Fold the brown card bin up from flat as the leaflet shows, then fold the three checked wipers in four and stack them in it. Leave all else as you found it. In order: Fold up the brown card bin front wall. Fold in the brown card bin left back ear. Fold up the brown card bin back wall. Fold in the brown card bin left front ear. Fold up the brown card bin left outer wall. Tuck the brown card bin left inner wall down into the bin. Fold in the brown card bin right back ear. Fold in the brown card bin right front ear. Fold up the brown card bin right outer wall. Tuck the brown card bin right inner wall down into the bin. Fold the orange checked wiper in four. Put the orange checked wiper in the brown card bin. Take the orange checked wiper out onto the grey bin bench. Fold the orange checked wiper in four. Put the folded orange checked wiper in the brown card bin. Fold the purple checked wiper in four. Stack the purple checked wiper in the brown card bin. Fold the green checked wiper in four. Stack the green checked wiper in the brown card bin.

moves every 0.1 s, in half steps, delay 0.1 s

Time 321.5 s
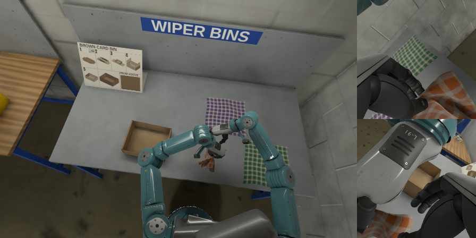C563 R559731335495598479402500522047t515516624i521578626m504578625e619705284 L556737318494600501402494520000t516459622i521443624m504444624e477723308

hold
hold
hold
hold
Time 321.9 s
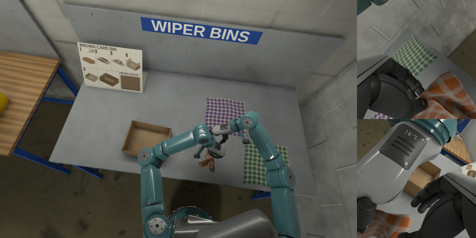C563 R559731335495598480402500522047t515516624i521578626m504578625e619705284 L556737318494600501402494520000t516459622i521443624m504444624e477723308

hold
hold
hold
hold
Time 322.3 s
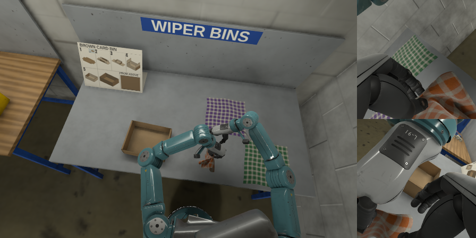C563 R559731335495598480402500522047t515516624i521578626m504578625e619705284 L556737318494600501402494520000t516459622i521443624m504444624e477723308

hold
hold
R499502501
R493506502
R487512502
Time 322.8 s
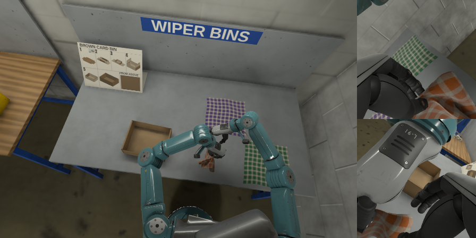C563 R558731335495598480402500522047t515516624i521578626m504578625e618705284 L556737318494600501402494520000t516459622i521443624m504444624e477723308

R486520501
R487524502t500501500i500499500
R492524500m500499500
R496522496t500502500i500498500m500498500
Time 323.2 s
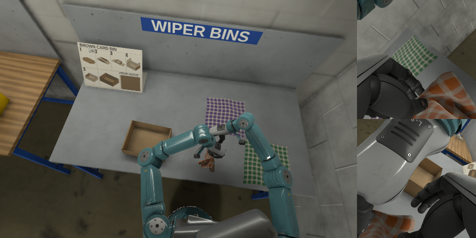C563 R555736336495598480402500522046t515516624i521577626m504578625e617708284 L556737318494600501402494520000t516459622i521443624m504444624e477723308

R500522494t500504500i500497500
R500520494t500502500i500498500m500498500
R500516497t500503500i500497500
R500510497t500499500i500500499
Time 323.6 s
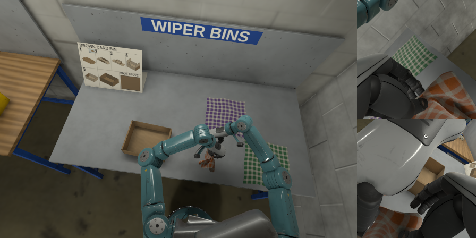C563 R555740335495598480402500522041t515519624i521575626m504575625e618711284 L556737318494600501402494520000t516459622i521443624m504444624e477723308

Rt500499500i500501500
Ri500501500
hold
hold
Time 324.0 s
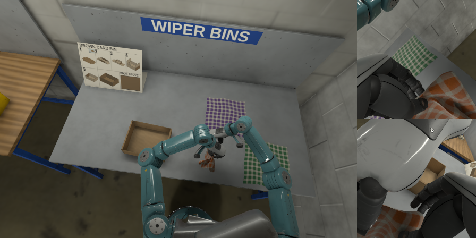C563 R555741334495598480402500522042t515518624i521575625m504575625e618711284 L556737318494600501402494520000t516459622i521443624m504444624e477723308

Rt500502500i500497500m500497500
Rt500505500i500495500m500495500
Ri500495500m500495500
Rt500504500i500495500m500495500
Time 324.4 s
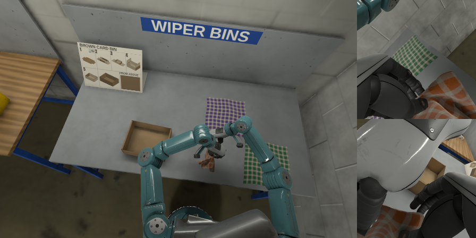C563 R555741334495598480402500522034t515522624i521571625m504571625e618711284 L556737318494600501402494520000t516459622i521443624m504444624e477723308

Rt500503500i500495500m500495500
Rt500503500i500495500m500495500
Rt500504500i500495500m500495500
Rt500504500i500495500m500495500
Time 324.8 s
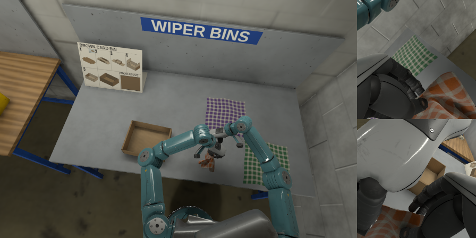C563 R555741334495598480402500522025t515525624i521565625m504565625e618711284 L556737318494600501402494520000t516459622i521443624m504444624e477723308

Rt500504500i500495500m500495500
Rt500504500i500495500m500495500
Rt500504500i500495500m500495500
Rt500504500i500494500m500495500
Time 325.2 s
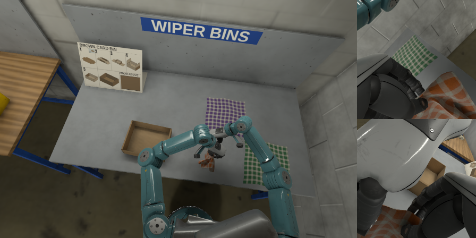C563 R555741334495598480402500522015t515529624i521559626m504560626e618711284 L556737318494600501402494520000t516459622i521443624m504444624e477723308

Rt500504500i500494500m500494500
Rt500504500i500494500m500494500
Rt500504500i500494500m500494500
Rt500505500i500494499m500494500
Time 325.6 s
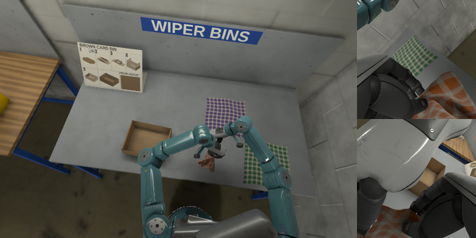C563 R555741334495598480402500522004t516534624i521553626m504553626e618711284 L556737318494600501402494520000t516459622i521443624m504444624e477723308

Rt500505500i500494498m500494499
Rt500505500
hold
Rt500509497i499495498m501496498
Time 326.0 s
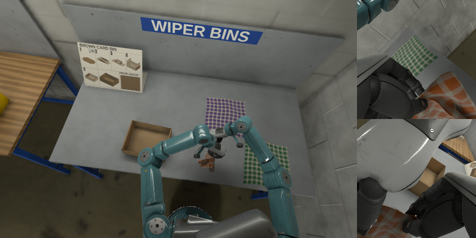C563 R555741334495598480402500522000t515535625i522550625m503549626e618711284 L556737318494600501402494520000t516459622i521443624m504444624e477723308

Rt501516495i498491497m501494497
Rt502521492i498487495m501492496
hold
hold
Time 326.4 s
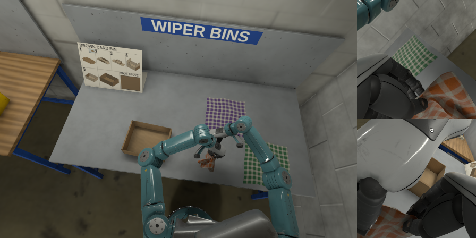C563 R555741334495598480402500522000t516535625i521549625m504549626e618711284 L556737318494600501402494520000t516459622i521443624m504444624e477723308

Rm501492496
Ri498488495
hold
hold
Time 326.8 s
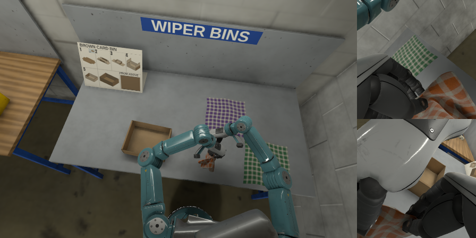C563 R555741334495598480402500522000t516535625i521549625m504549626e618711284 L556737318494600501402494520000t516459622i521443624m504444624e477723308

hold
hold
hold
hold
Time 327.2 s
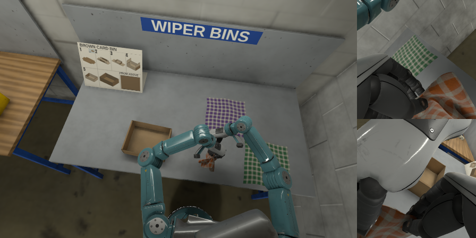C563 R555741334495598480402500522000t515535625i520549625m504549626e618711284 L556737318494600501402494520000t516459622i521443624m504444624e477723308

hold
hold
hold
hold
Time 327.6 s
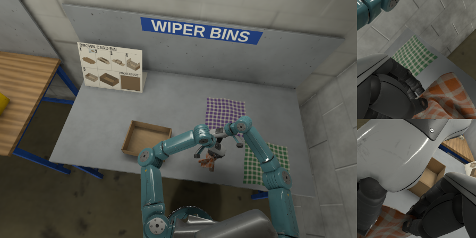C563 R555741334495598480402500522000t515535625i520549625m504549626e618711284 L556737318494600501402494520000t516459622i521443624m504444624e477723308

hold
hold
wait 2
R503498500501500499500
R504494501
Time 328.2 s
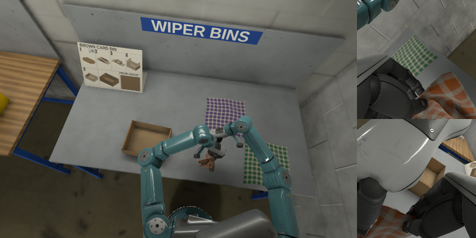C563 R555741334495598480402500522000t515535625i520549625m504549626e618711284 L556737318494600501402494520000t516459622i521443624m504444624e477723308

R507490501503500500500
R508488500503500500500
R510486501503500500500
R510486501503500500500
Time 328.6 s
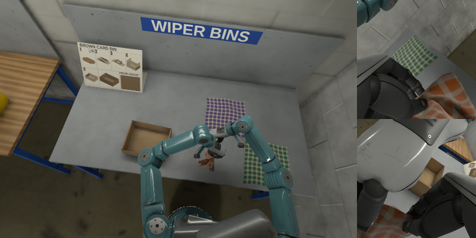C563 R557739334496598482402500522000t515535625i520549625m504549626e620710283 L556737318494600501402494520000t516459622i521443624m504444624e477723308

R507490501503500500500e511488499
R506492500e508490500
R503496500501498499500
hold
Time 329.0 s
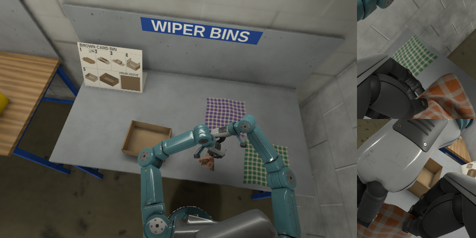C563 R559737335496599483402500522000t516535625i520549625m504549626e622709283 L556737318494600501402494520000t516459622i521443624m504444624e477723308

R500500500500500500500
L501500499
hold
hold
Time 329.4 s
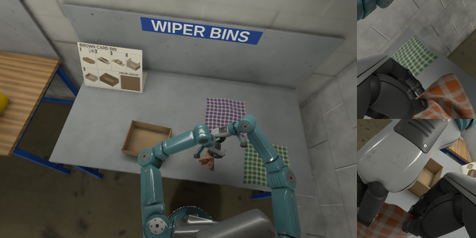C563 R559737335497599483402500521000t516535625i520549625m504549626e622709283 L556737318494600501402494520000t516459622i521443624m504444624e477723308

hold
hold
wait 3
R503494500 L500494500499500499500
R504490498 L501488499500500497500
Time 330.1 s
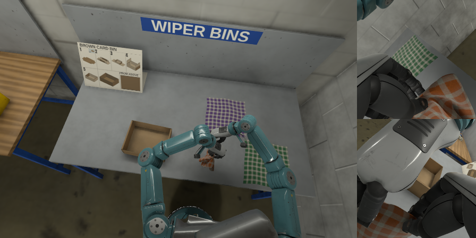C563 R559736335497599483402500521000t516535625i520549625m504549626e622709283 L556737318495600500402495520000t516459622i521443624m504444624e477723308

R504484496503500500500 L504482496500500497500
R505480494 L505478494498502496500
R508478494503502500500 L507476495500502494500
R507480495 L506476497500502494500
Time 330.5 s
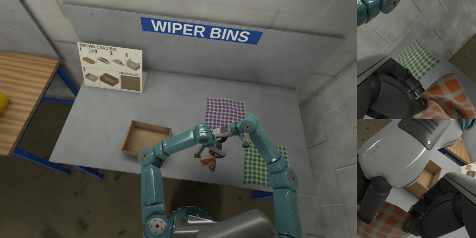C563 R560732334497599485402500522000t516535625i520549625m504549626e624707283 L557732317498600500402498521000t516459622i521443624m504444624e478722309

R506484497 L506480497
R503488497501500499500 L503486497500500497500
R503494497 L501494499
R501498499
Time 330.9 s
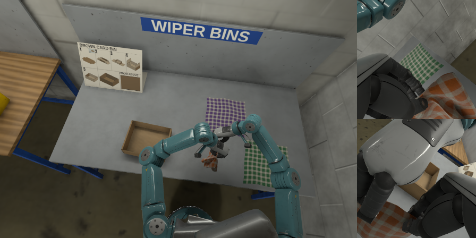C563 R561730333497599486402500522000t516535625i520549625m504549626e625706283 L558729316500600500402500521000t516459622i521443624m504444624e478720309

hold
hold
hold
B500504500
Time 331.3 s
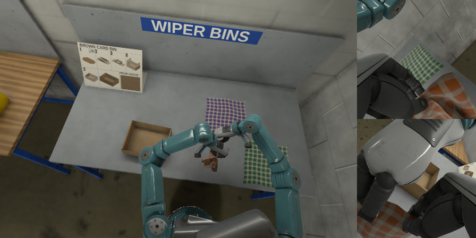C563 R561730333497599486402500522000t516535625i520549625m504549626e625706283 L558729316500600500402500521000t516459622i521443624m504444624e478720309

B501511500
B501518500
B501526501
B502533501
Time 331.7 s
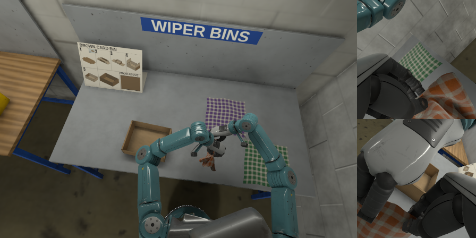C563 R554730335497599486402500522000t516535625i520549625m504549626e618706285 L551729318500600500402500521000t516459622i521443624m504444624e471720311

B502539501
B502545501
B503551501
B503556501
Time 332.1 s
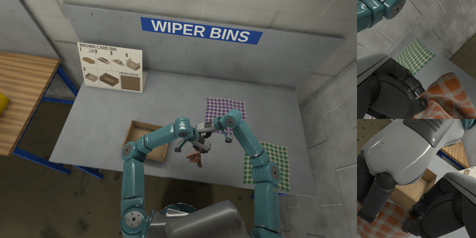C563 R534730340497599486402500522000t516535625i520549625m504549626e598706291 L532729324500600500402500521000t516459622i521443624m504444624e452720316

B503560501
B504563502
B504566502
B504568501
